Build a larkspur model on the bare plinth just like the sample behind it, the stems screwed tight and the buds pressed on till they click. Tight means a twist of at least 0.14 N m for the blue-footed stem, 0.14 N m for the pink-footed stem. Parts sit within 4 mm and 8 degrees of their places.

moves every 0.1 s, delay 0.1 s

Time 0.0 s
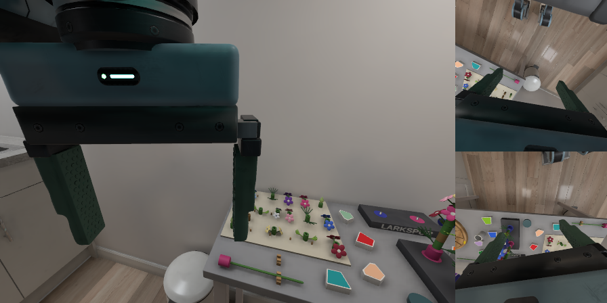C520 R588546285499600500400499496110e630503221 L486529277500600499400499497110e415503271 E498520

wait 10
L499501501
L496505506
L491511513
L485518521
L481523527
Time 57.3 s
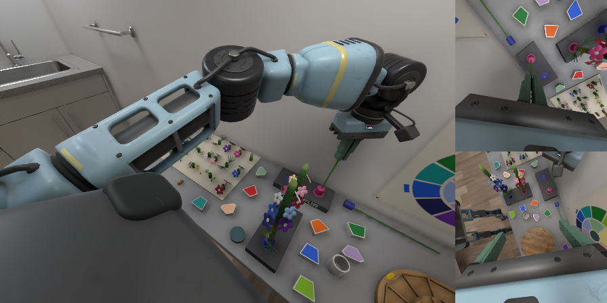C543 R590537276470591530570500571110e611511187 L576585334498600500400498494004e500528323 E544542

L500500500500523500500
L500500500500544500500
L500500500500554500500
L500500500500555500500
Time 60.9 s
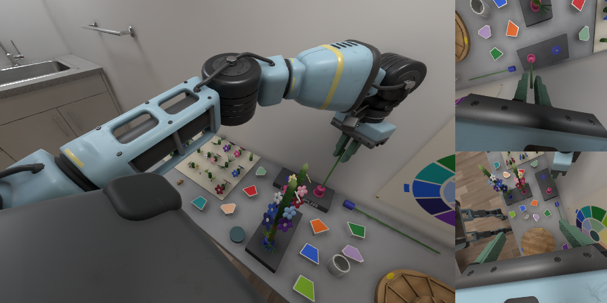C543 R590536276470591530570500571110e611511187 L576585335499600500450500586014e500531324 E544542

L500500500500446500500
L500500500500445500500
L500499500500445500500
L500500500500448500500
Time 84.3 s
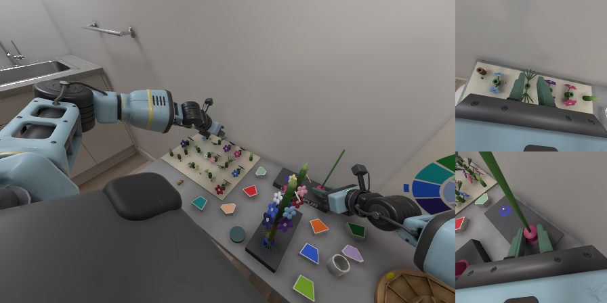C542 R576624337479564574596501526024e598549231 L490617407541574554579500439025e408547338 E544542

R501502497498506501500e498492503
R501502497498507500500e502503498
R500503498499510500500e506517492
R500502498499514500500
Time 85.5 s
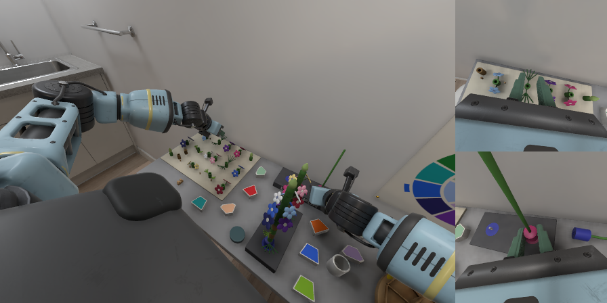C543 R578624336525565572594500467024e595564230 L490616407541574554579500439025e408547338 E544542

hold
hold
R499501499500501501510
hold
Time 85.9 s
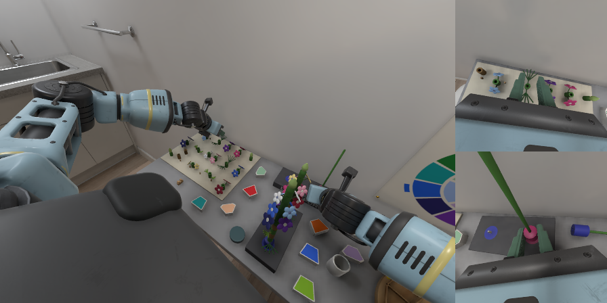C543 R578624336527565571594501465026e594565230 L490616407541574554579500439025e408547338 E544542

R501501499499500500500
R501500500499495500500
R500500501500489500500
R499500500500484500500e509491493
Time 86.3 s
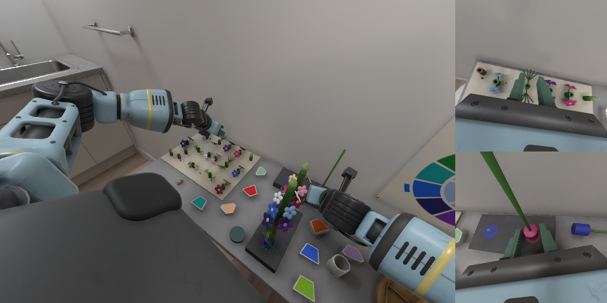C543 R577624336524566571594501467034e595565230 L490616407541574554579500439025e408547338 E544542

R499500500500482500500
R500500500500483500500
R499501500500483500500
R498500500500482501500
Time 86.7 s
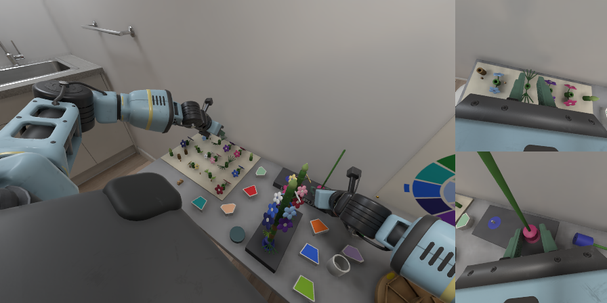C543 R577624336504565575600501494034e599559227 L490617407541574554579500439025e408547338 E544542

R499501500500482501500e498469508
R498502499499485501500e493467513
R498502498499489500500e492473512
R501500500500493500500e492481510
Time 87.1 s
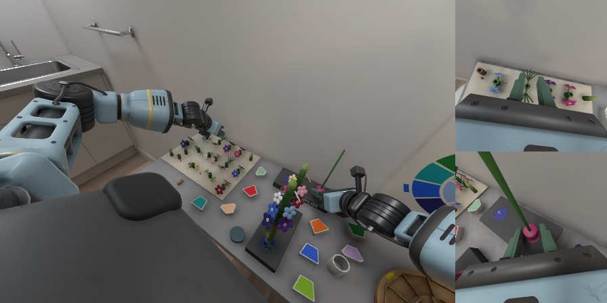C542 R576625336485565574598502519034e597547231 L490617407541574554579500439025e408547338 E544542

R501500502500496499500
R499500502500495499500
R499501500500493500500
R502500499500489500500
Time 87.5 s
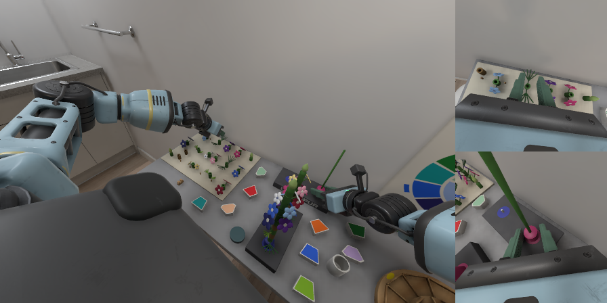C543 R575625337479565573596501527034e599553229 L490617407541574554579500439025e408547338 E544542

R500500499500485500500
R499500499500483500500
R498499500501483500500
R498500500501482500500
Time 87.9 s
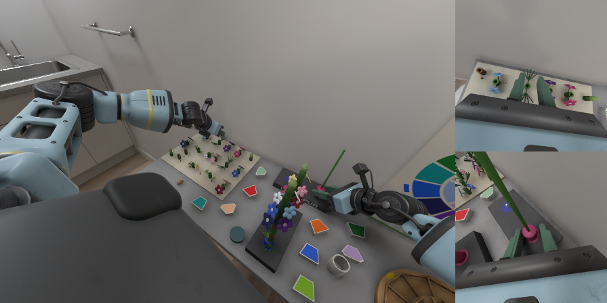C543 R576625336463565566588502547034e597567226 L490617407541574554579500439025e408547338 E544542

R499500500500483500500
R498500500500489500500
hold
hold
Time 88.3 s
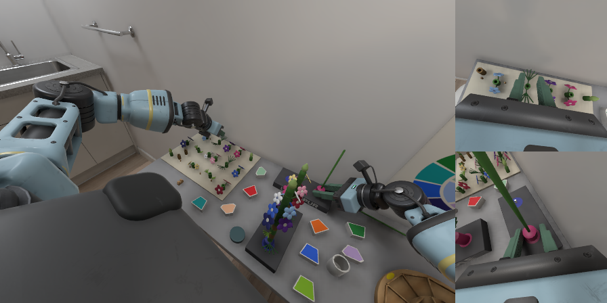C543 R575625336450565558577502564034e593570230 L490617407541574554579500439025e408547338 E544542

R500500500500500500466
hold
hold
hold
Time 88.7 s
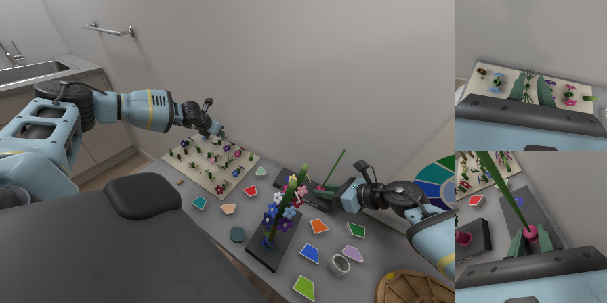C543 R575625336450565558577502564024e593570230 L490617407541574554579500439025e408547338 E544542

hold
hold
R501500501500507499500
R502500501500515499500
R502500501500518500500
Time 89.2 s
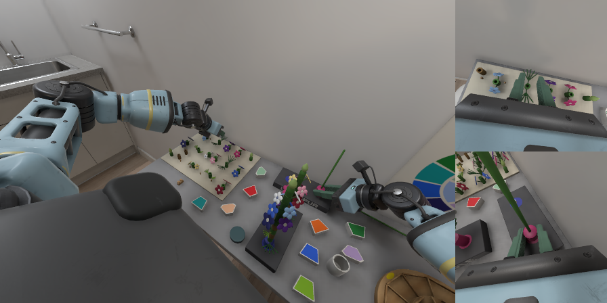C542 R575625336457565563584502555024e596568227 L490617407541574554579500439025e408547338 E544542

R502500501500517500500
R502500501500516500500
R502500501500516500500
R502501500500514500500
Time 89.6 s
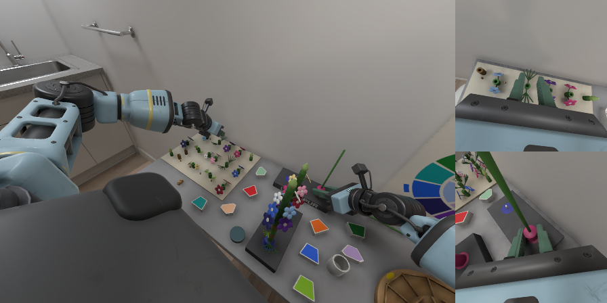C542 R576624337474565571594501533024e599558227 L490617407541574554579500439025e408547338 E544542

R502501500500510500500
R502502498499507500500e493474512
R501502497498507501500
R501502498498508501500e501502499
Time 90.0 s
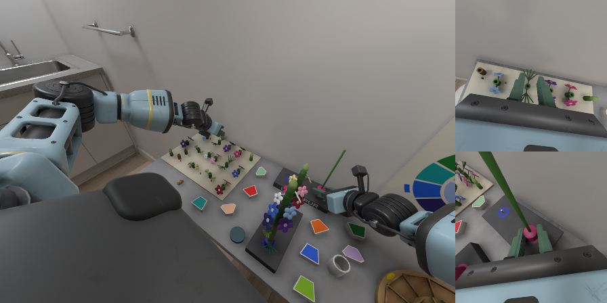C543 R576624336483565574598501521024e598547231 L490617407541574554579500439025e408547338 E544542

R500503498499512500500e506521491
R501502499499517500500
R501502499499519501500
R501502499499518501500
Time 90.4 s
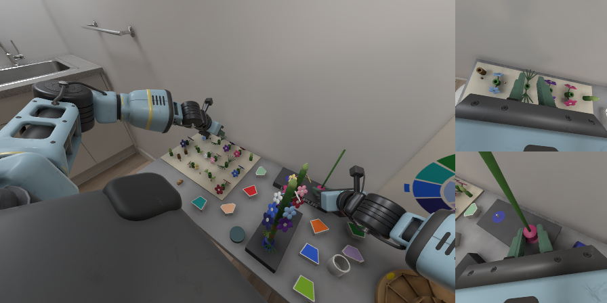C543 R577624336500565576600500500024e599557227 L490616407541574554579500439025e408547338 E544542

R501502499499518501500
R501502499500519501500e492509507
R501502499500519500500
R501502499499517500500
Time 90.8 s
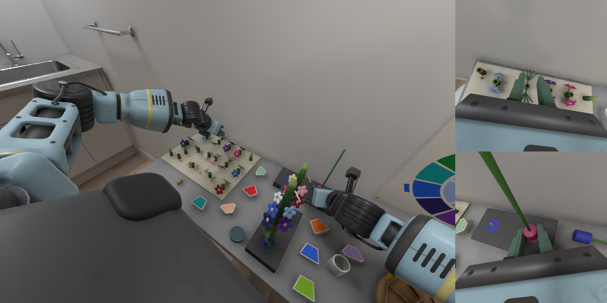C542 R577624336520565574597500474025e596562229 L490616407541574554579500439025e408547338 E544542

R501501499499511501500
hold
R500501499500502501500
hold
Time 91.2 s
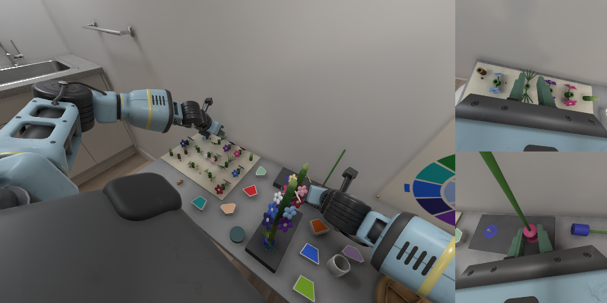C543 R577624336526565571594501465024e595563231 L490616407541574554579500439025e408547338 E544542

hold
R500501500499501500514
hold
hold
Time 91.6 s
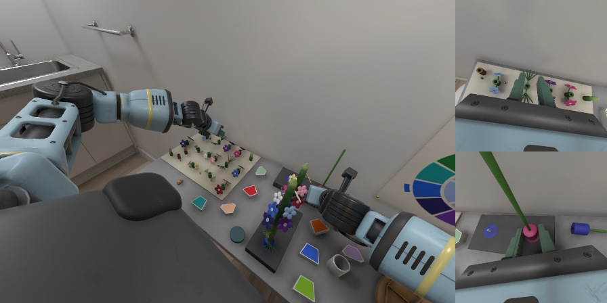C542 R577624336527566571593500464038e594564231 L490616407541574554579500439025e408547338 E544542

hold
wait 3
L499509499
L498517499
L498519499
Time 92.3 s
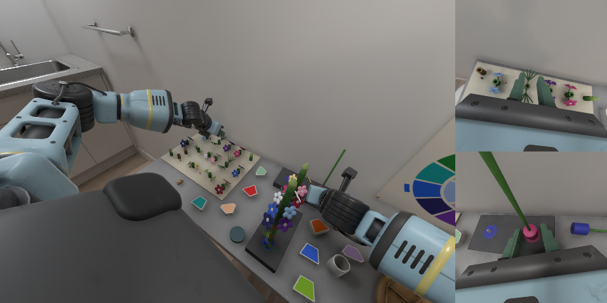C542 R577624336527566570593500464038e594564231 L490619407540574554579500439025e409548338 E544542

L499517500
L500515500
L500513500
hold
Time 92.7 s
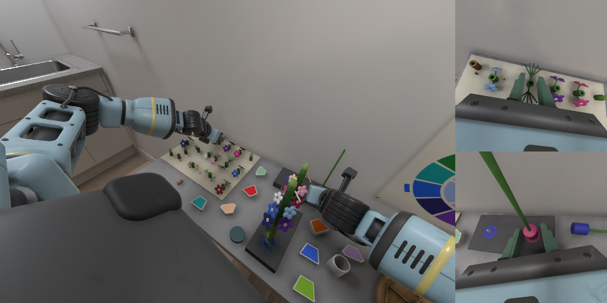C543 R577624336527566570593500464038e594564231 L489626407541574554579500439025e410550339 E544542

hold
L500500500
hold
L500500500500500500475
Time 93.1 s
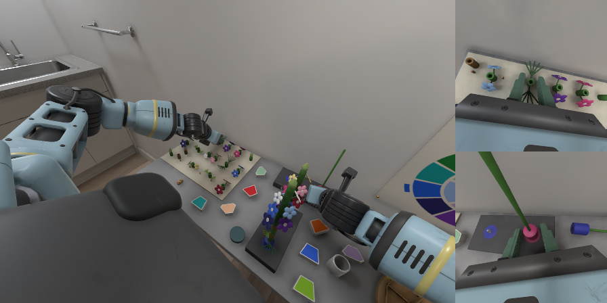C543 R577624336527566570593500464038e594564231 L489627407541574554579500439025e410550339 E544542

hold
hold
hold
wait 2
R498495494 L500490500
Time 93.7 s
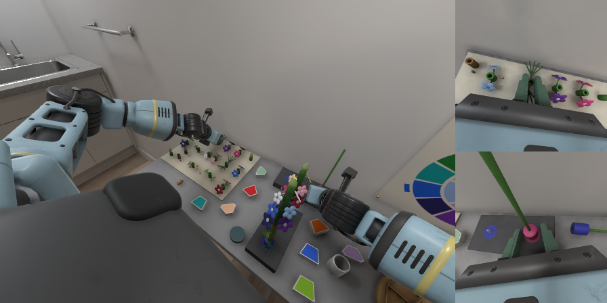C543 R577624336527566570593500464038e594564231 L489627407541574554579500439013e410550339 E544542

R497490487 L501479499
R498488478 L504470496500502500500e494488498
R501491470 L509467491500504500500
R504491463499499501500e522490473 L520470482500508501500
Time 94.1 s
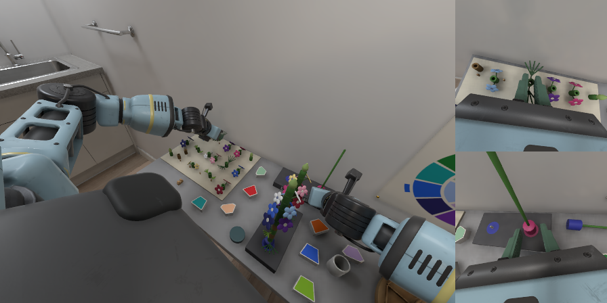C543 R577620329527566571593500464038e600561225 L491617406542574553578500438013e408546337 E544542

R505490459498499501500e523486470 L531476472500513501500
R505485456495497502500 L538478467500515500500
R503482453491496502500 L538479465500516500500
R502477453489495503500 L538479465500516500500
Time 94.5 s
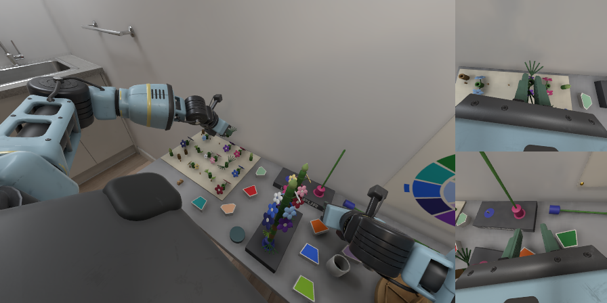C543 R579614311523569568594500467038e610554211 L504607394550574544565501424013e409544338 E544542

R501477454489494503500e516468467 L537479465499516500500
R501477454489494503500e514468465 L537479465499516500500
R501477454489494503500e509471467 L537479465500515500500
R501479459489494503500 L537479465500515500500
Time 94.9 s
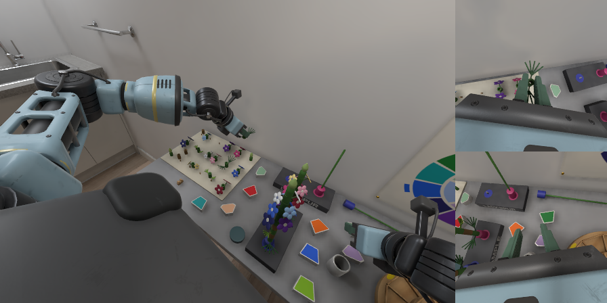C543 R579604291515580558597500476038e616541196 L520598378559574531546501411013e416540341 E544542

R501482465491495503500 L537479465500516500500e522489507
R500487475493497502500 L537480465500516500500e524487507
R500492484495498501500 L536479465499515499500
R500496493 L536479465499515500500
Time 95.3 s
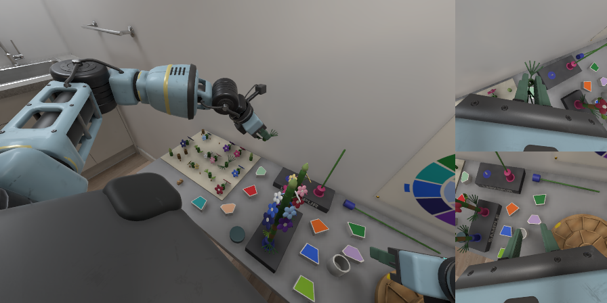C542 R579597277509586550598500482038e617535187 L536588363565574516524501403013e426535344 E544542

R501498498 L536479465500516500500
L536479465500516500500
R500500500 L536479465500516499500e533491502
L535480465500515500500e535490500
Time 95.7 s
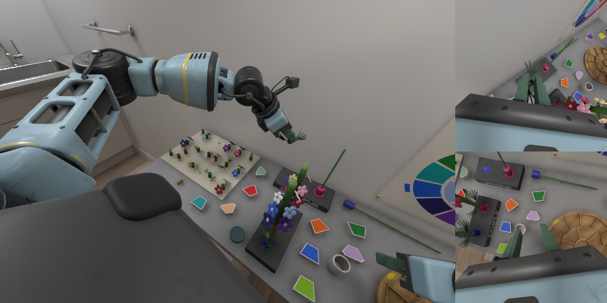C543 R580596276508587548598500482038e617534186 L552579348567574500500500400013e440532345 E544542

L534480466500515500500e536492499
L531482469499514500500e533493497
L527483474500512499500e528496497
L519489481500508499500e520497497
